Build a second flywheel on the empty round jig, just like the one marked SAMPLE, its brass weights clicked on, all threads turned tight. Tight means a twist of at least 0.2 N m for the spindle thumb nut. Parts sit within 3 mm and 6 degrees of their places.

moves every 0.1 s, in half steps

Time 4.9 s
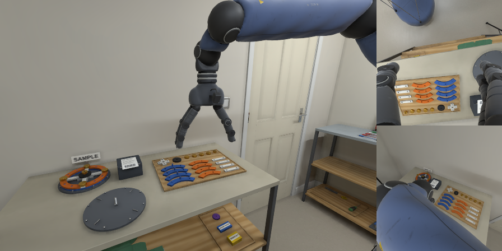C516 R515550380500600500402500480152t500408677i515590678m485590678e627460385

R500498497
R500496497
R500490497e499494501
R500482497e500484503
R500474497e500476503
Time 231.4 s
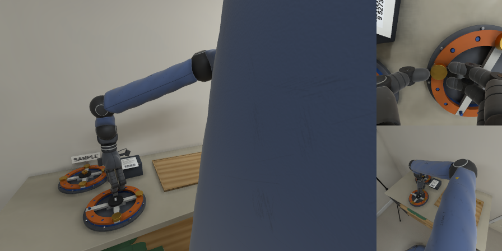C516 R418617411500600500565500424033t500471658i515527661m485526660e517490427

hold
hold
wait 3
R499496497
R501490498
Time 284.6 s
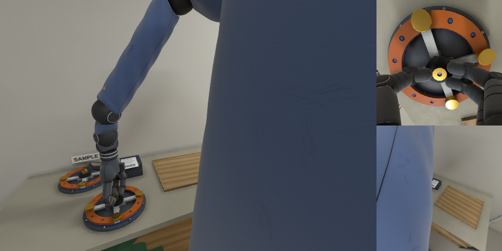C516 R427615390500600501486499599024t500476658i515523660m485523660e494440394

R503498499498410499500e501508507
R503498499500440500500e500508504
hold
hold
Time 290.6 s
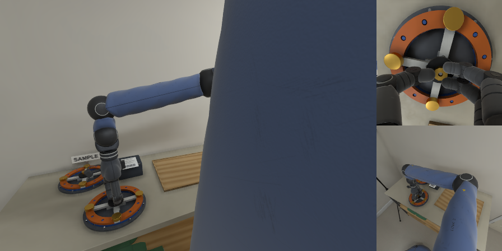C516 R428615391500600500444500583012t500481658i515516660m485516660e523506431

R499500497502482501500t500498500i500501500m500501500
R499498497500470500500t500498500i500503500m500503500
R501498498500442500500t500497500i500504500m500504500
R501498498500414500500t500497500i500504500m500504500e492474498
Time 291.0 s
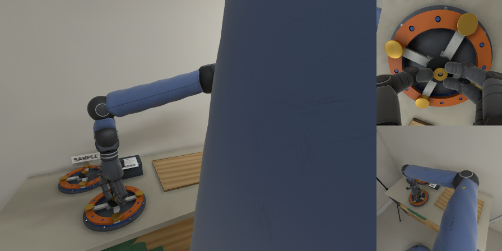C516 R428616391500600500420500560019t500478658i515519660m485519660e523502431

R499498497500402500500t500497500
R499498497500400500500t500499500i500502500m500502500e493468496
R501496498500400500500t500500501m500502500
R501496498498402499500e489464495
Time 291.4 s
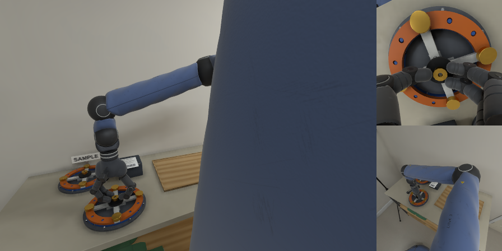C516 R428616391500600500401500489023t500476658i515522660m485522660e521494430

R500498500498400499500
R498498499500400500500
R498498499500400500500e487458491
R499496497500400500500
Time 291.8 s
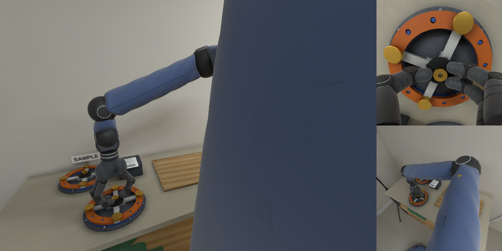C516 R428616391500600500434500424023t500476659i515522660m485522660e518486428

R498496499500400500500
R499498497500400500500e483466485
R498496499500400500500
R499496497498398499500e484458483
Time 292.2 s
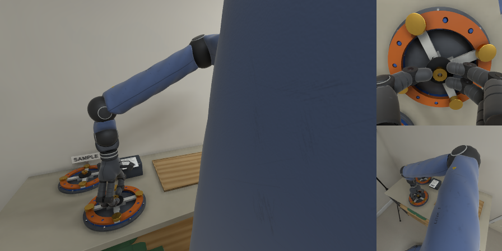C516 R428616391500600500504500400023t500476659i515522660m485522660e515477425

R499498497500396500500
R499498497500394500500e479454476
R499498497500394500500
R497496496500396500500
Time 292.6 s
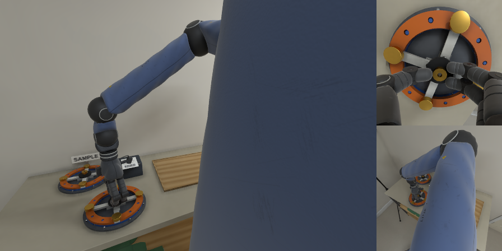C516 R427616391500600500574500432023t500476659i515522660m485522660e511466420

R499496497500396500500e479458471
R500496496498396499500
R499496497498394499500e475458465
R499498497500394500500
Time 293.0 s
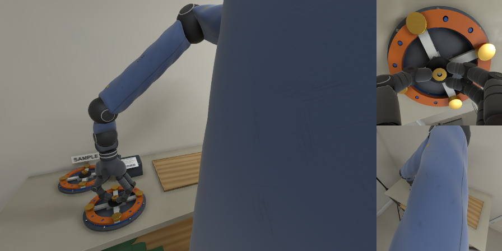C516 R427615391501600500600499504023t500476659i515522660m485522660e506456413

R501496498500416500500
R500496496499456502500
R501498498
R501498498500500500500
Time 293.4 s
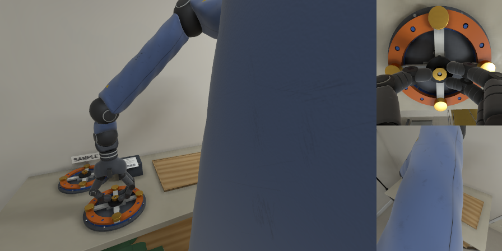C516 R427615391500600500594500533023t500476659i515522660m485522660e504452410

R501498498
R499498497500504500500t500501500i500495500m500495500
R499498497500508500500
R501498498500514500500i500495500m500495500e511526519
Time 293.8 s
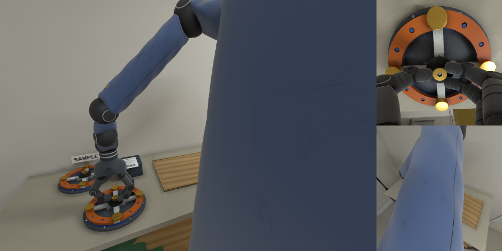C516 R427615391500600500596500529019t500477659i515518660m485519660e504452410

R501498498500522500500i500495500m500495500e520544535
R501500498500534500500i500500501m500495500e527562545
R501498498502550501500t500502499i500499499m500499499
R499500497502566501500t500507497i500495497m500496497
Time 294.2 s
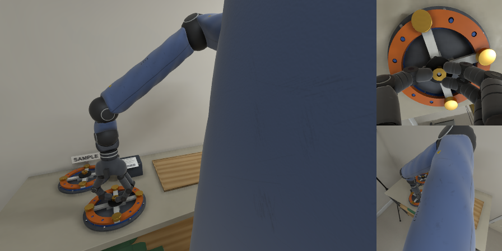C516 R427615391499600500600501499016t500477659i515516660m485516660e509461418

R499498497501580498500t500511494i500491495m500493495
R499498497501586498500t500512493i500491495m500491495
R499498497500590500500t500512494i500489495m500489495
R501498498502590501500
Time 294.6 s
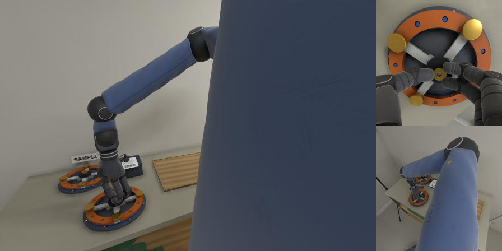C516 R427615391500600500579500439013t500480658i515515660m485516660e513471423

R501498498502590501500
R501500498500592500500e514546516
R501500498500592500500
R501500498502590501500e509532509
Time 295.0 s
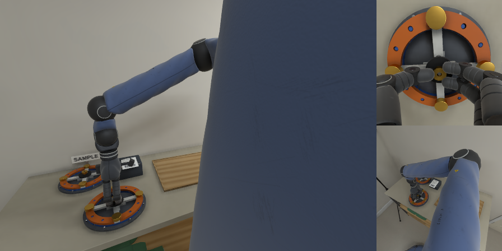C516 R427615391500600500523500403013t500480658i515515660m485516660e516480427

R501500498502588501500e504522505
R501500498500588500500
R501500498500590500500
R499500497500582500500
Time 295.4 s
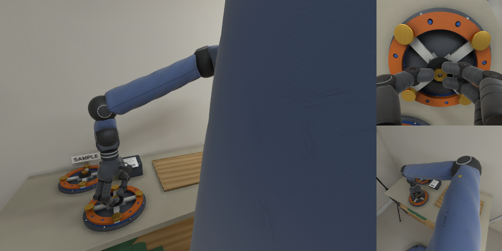C516 R428615391500600500460500408012t500480657i515513660m485518661e519486429

R497500496500560500500t500511495m500487493e503522504
R496500498500540500500
R496500498500532500500
R499498497500498500500i500495497m500485493
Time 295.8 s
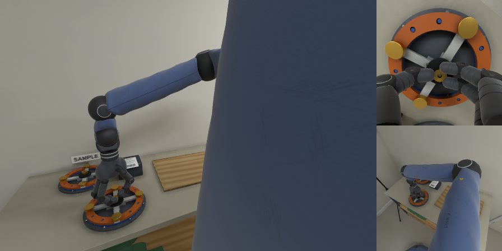C516 R428615391500600500436500423010t500481657i515510658m485517660e520489429

hold
hold
hold
hold
R499498497500510500500
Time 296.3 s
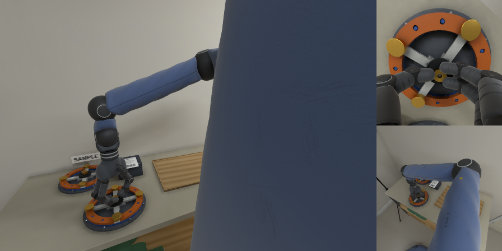C516 R428615391500600500440500420010t500481658i515510658m485517660e520489429

R499498497500522500500t500513493i500494496m500483491
R499498497500526500500t500512494i500495497m500484492
R499498497500526500500t500515493i500493496m500481491
R497500496500528500500i500492496m500481490
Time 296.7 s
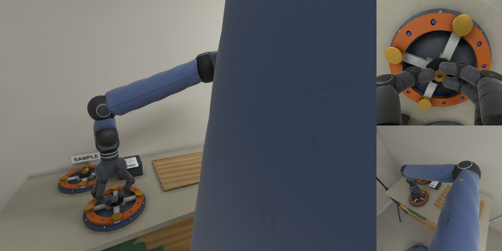C516 R428615391500600500426501433009t500481658i515509657m485517661e520491430

R497500496500528500500i500493497e489474495
R497500496500522500500t500515492m500480489
R497500496500514500500
R499500497499510502500
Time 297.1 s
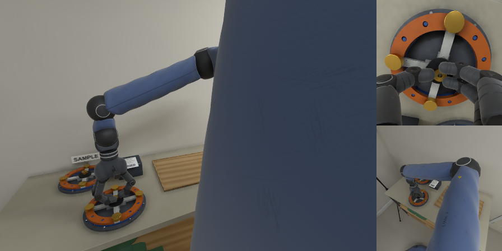C516 R428615390501600500418501443009t500481658i515508657m485517661e519487429

R499502497499510502500
R499502497500512500500
R499498497500498500500
Ri500495498m500480488
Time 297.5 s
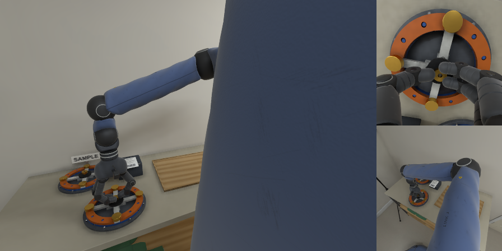C516 R428615390501600500417501444009t500481658i515508657m485517662e519488429

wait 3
Rt500511495i500496499m500485492
Rt500503499i500499500m500495498
Rt500499500i500501500m500501500
Rt500498500i500503500m500502500
Rt500496500i500504500m500503500
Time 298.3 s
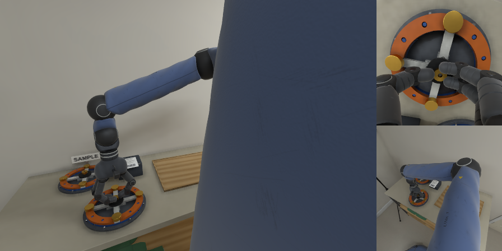C516 R428615390500600500417501445012t500480658i515509657m485519662e519488429

Rt500495500i500506501m500503500
Rt500493500i500515502m500506499
Rt500497500i500518503m500505498
Ri500517503m500502498
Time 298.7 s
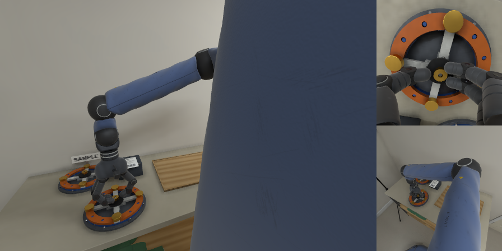C516 R428615391500600500417500445027t500474658i515521659m485525661e519488429

Ri500505501m500500499
Ri500498500m500499500
R500494496i500496500
R499488497
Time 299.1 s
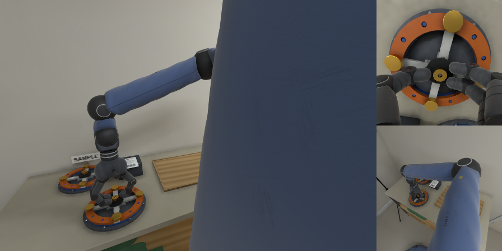C516 R428615390500600500417500444028t500474658i515525660m485524660e519488429

R501480498
R501468498
R499448497e499456497
R499426497e497418492
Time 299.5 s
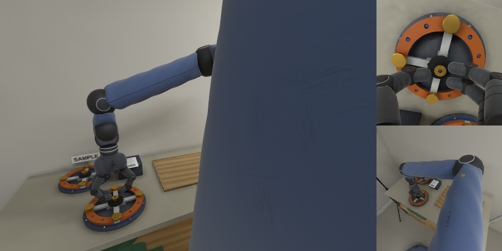C516 R428608391500600500417500444028t500474658i515524660m485524660e520482429

R499408497e504412493
R499404497e509430496
R501424498
R500454500
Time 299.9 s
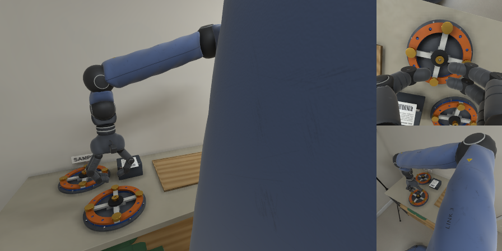C516 R428590390500600500417500444028t500474658i515524660m485524660e522466428

R498480499
hold
hold
hold
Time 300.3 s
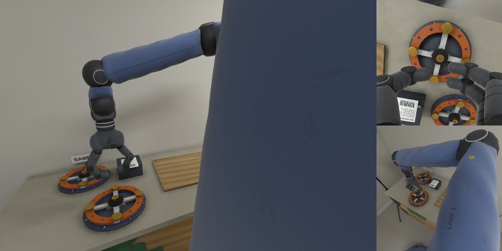C516 R428588391500600500417500444028t500474658i515524660m485524660e522465428

hold
hold
hold
hold
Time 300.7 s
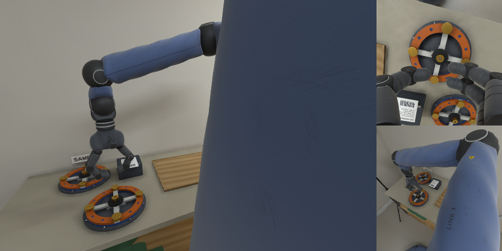C516 R428588390500600500417500444028t500474658i515524660m485524660e522465428

hold
hold
hold
hold
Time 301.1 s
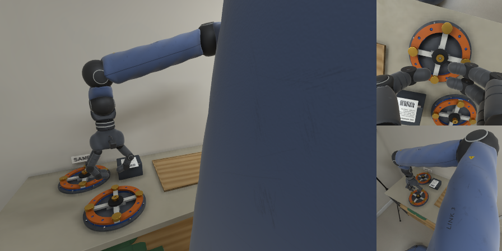C516 R428588391500600500417500444028t500474658i515524660m485524660e522465428

done
